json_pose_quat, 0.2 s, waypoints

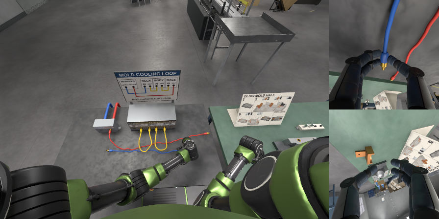R 279 -567 209, 33 -58 -75, 94 11 34, 30, tips 0 -24 145, 12 23 147, -12 23 147. L 383 -210 55, 11 -27 -96, 96 27 4, 11, tips 0 14 143, 12 -14 146, -12 -13 146. Base. Camera 104 -6 977, 57 -3 -82, -6 -100 0
{"right": {"position": [0.279, -0.567, 0.209], "rotation": [0.345, 0.661, 0.660, -0.091], "gripper": 0.030, "thumb": [0.000, -0.024, 0.145], "index": [0.012, 0.023, 0.147], "middle": [-0.012, 0.023, 0.147]}, "left": {"position": [0.383, -0.210, 0.055], "rotation": [0.129, 0.597, 0.788, -0.075], "gripper": 0.011, "thumb": [0.000, 0.014, 0.143], "index": [0.012, -0.014, 0.146], "middle": [-0.012, -0.013, 0.146]}, "base": [0.000, 0.000, 0.000]}

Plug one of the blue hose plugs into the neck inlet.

{"right": {"position": [0.279, -0.566, 0.209], "rotation": [0.345, 0.661, 0.660, -0.092]}, "left": {"position": [0.378, -0.179, 0.058], "rotation": [0.180, 0.453, 0.866, -0.111], "gripper": 0.000, "thumb": [0.000, -0.013, 0.128], "index": [0.012, 0.010, 0.135], "middle": [-0.012, 0.012, 0.133]}, "base": [0.000, 0.000, -0.001]}
